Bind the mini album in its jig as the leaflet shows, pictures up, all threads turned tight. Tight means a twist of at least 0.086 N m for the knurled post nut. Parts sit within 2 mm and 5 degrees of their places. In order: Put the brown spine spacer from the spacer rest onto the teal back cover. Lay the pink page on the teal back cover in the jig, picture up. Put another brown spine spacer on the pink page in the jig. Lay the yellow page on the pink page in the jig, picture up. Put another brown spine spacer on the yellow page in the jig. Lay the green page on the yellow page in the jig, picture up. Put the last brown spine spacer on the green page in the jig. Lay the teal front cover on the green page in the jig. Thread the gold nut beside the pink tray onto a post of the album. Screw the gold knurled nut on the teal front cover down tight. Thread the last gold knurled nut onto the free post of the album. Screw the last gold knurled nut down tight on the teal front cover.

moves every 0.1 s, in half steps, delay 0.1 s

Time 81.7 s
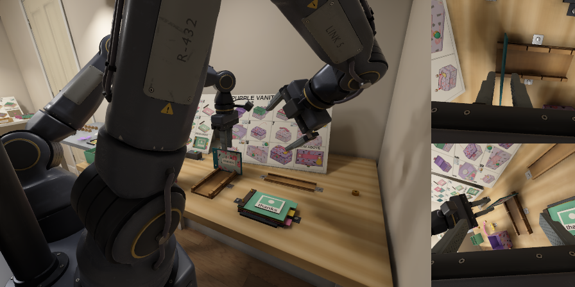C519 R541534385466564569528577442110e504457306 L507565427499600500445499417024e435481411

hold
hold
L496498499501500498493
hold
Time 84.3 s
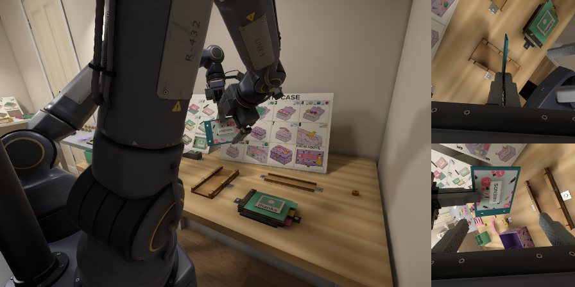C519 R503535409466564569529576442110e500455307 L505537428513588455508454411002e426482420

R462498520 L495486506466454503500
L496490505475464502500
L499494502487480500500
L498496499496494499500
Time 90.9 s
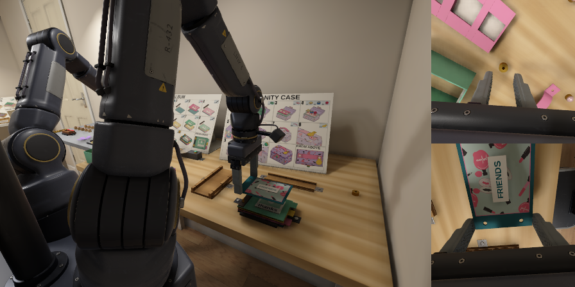C519 R518572378500600500445500417090e485455336 L393575482500600500600500493032e381469420

L501496498
L503496497
hold
hold
hold
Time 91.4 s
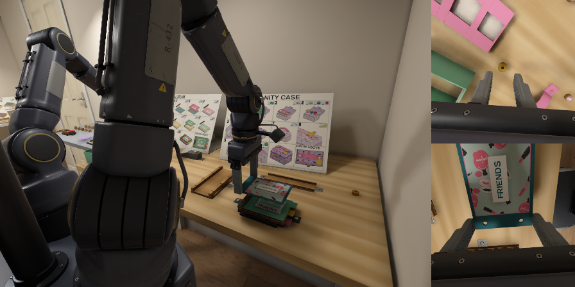C519 R518572378500600500445500417090e485455336 L393575482500600500600500493032e381469420

R501514498 L500518497500498500496
R503528497 L500540497
R503530497 L497546497
R500524497 L498542496
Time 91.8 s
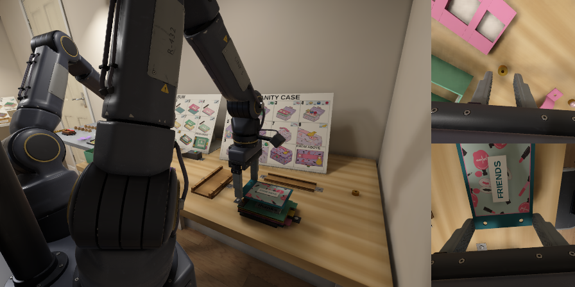C519 R519576378500600500445500417090e487457340 L393582482500600500600500494031e382472423

R500516497 L500532497
R501514498 L500524497
R504514498 L500512497
R506514500
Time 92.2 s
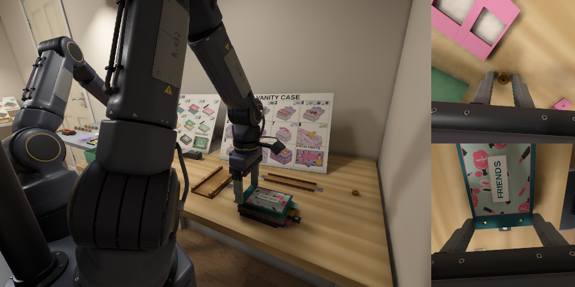C519 R519580378500600500445500417090e488458343 L393588482500600500600500494028e383475426

R497510497
R490506497
R497502497
R510500501
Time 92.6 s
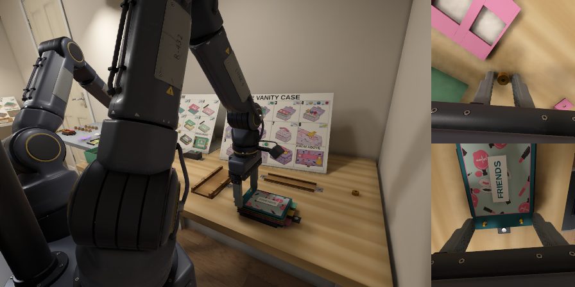C519 R518582378500600500445500417090e488459344 L393588482500600500600500494028e383475426

R506500505
R496498505
R497498497
R499500489
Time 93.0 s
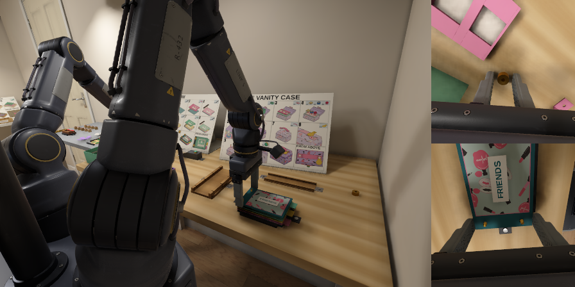C519 R518582378500600500445500417090e488459345 L393588482500600500600500494028e383475426

R501500490
R500500500
hold
hold
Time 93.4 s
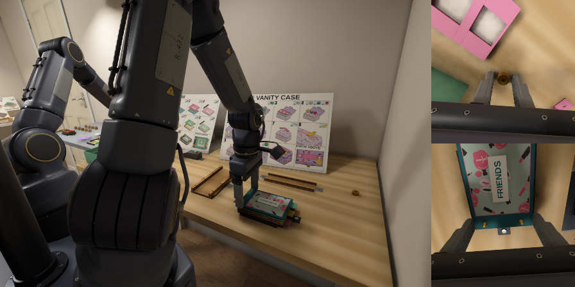C519 R518582378500600500445500417090e489459344 L393588482500600500600500494028e383474426

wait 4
R501502498
hold
hold
L501498498500500500493
hold
hold
L500498497500500500493
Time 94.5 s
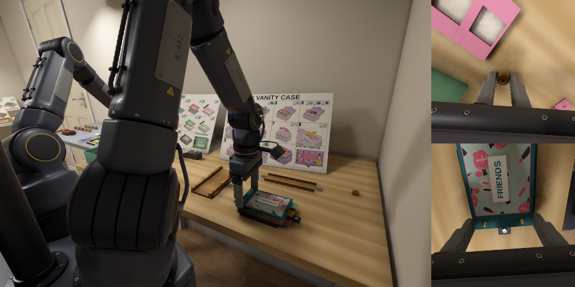C519 R518582378500600500445500417090e489459344 L393588482500600500600500494021e383475426

hold
L500498497500500500493
hold
L501498498500500500493
hold
hold
hold
R501500498500500500511
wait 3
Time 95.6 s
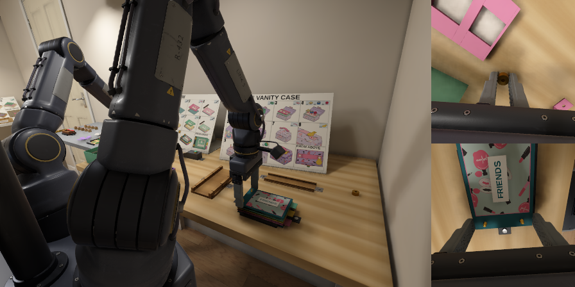C519 R518582378500600500445500417090e489459344 L393588482500600500600500494017e383475426

hold
R500500497
R500494497 L500482497
R500486497 L504456495
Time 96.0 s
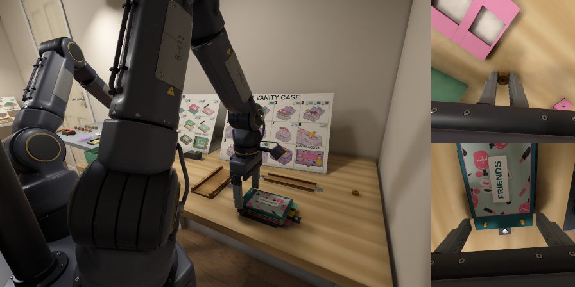C519 R519582378500600500445500417101e489459344 L393587482500600500600500494017e383474425

R507472498500498500500 L520438486500498500500
R521454497500496500500 L545432470500492500500
R548454496500488500500 L566448457500482500500
R580472493500478500500 L581472449500476500500
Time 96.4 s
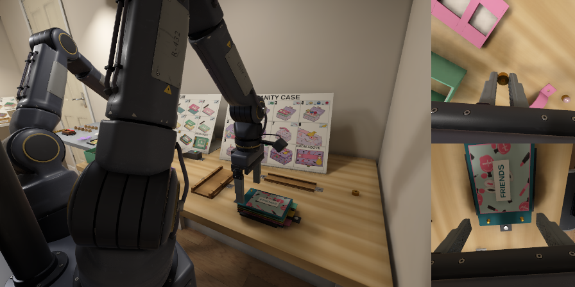C519 R522575378500600500447500415101e489457339 L400575478500600500600500498017e384467417

R604488492500474500500 L590488445500472500500
R612492493500472500500 L592494442500470500500
R610494492500472500500 L591496441500468500500
R610494492500472500500 L591498441500468500500
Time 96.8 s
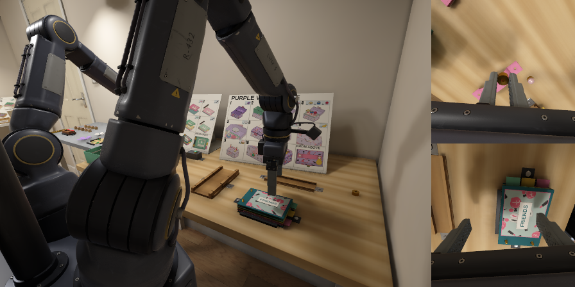C519 R544572377500600500464500407101e501461340 L419572466500600500598500519017e392463412

R607494492500472500500 L588498444500470500500
R609492493501470498500 L589498442498470499500
R597494494501474498500 L588498444498470499500
R580494495501478498500 L588498441500470500500
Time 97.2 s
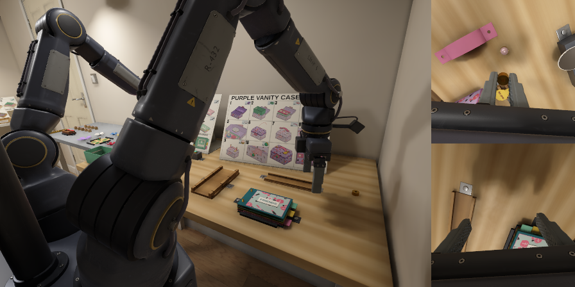C519 R567571376500600500485500401101e514468342 L439572454500600500591500541017e403462407

R552496498501486498500 L585498438501470498500
R523498498 L583498434501470498500
L580496432500468500500
R497498500500500500500 L578496430500468500500
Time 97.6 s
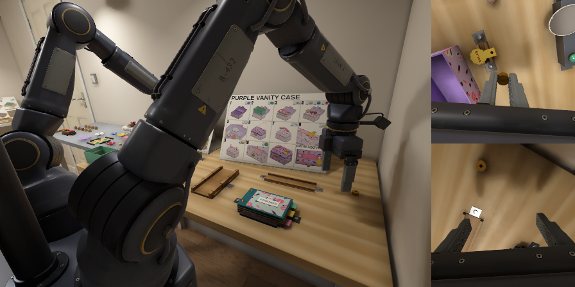C519 R577570375500600500493500400101e518471342 L455572442500600500581500558017e411461402

L575498428498470499500
L572498425498470499500e543506466
L571498421500470500500
L568498421501470498500
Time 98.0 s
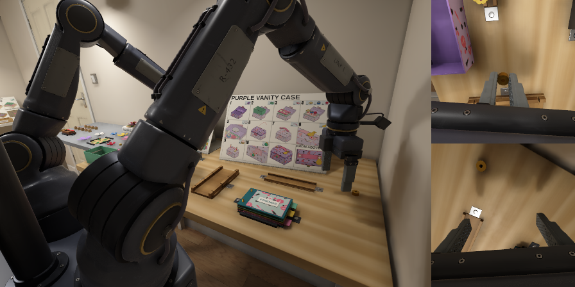C519 R577570375500600500493500400101e518472342 L474572424499600500564500577017e424463391

L565498419501470498500
L565496416498470499500
L561496418498470499500
L561498418500470500500
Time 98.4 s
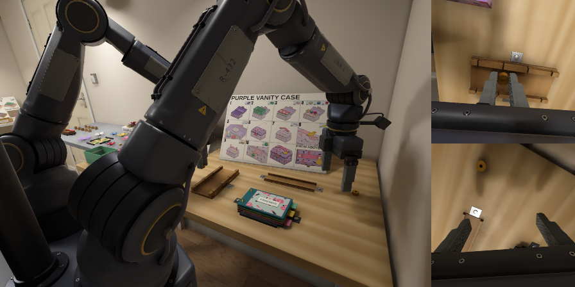C519 R577570375500600500493500400101e518472342 L489571407500600500545500589017e433465380

L563498414500470500500
L565498416500470500500
L563498417500470497500
L562498416500470497500
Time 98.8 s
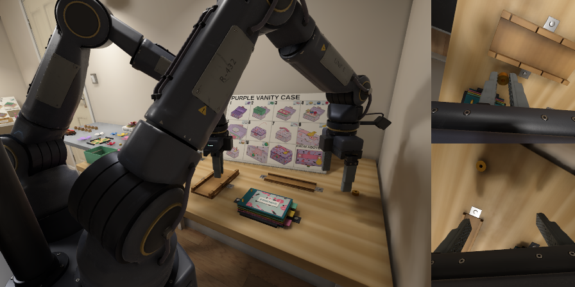C519 R577570375500600500493500400101e518472342 L502571389499600500524500597017e441469367

L557496422500472500500
L545498439500478500500
L528498461498486499500
L510498482
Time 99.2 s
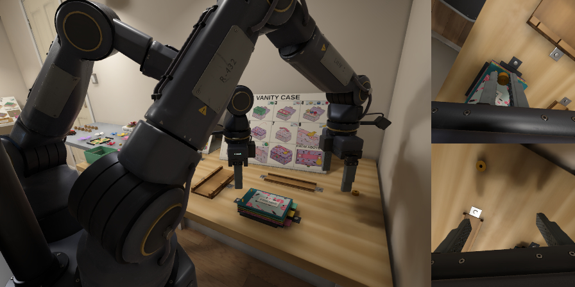C519 R577570375500600500493500400101e518472342 L514571373499600500505500600017e447475358

hold
hold
hold
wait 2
R496496499 L496498502
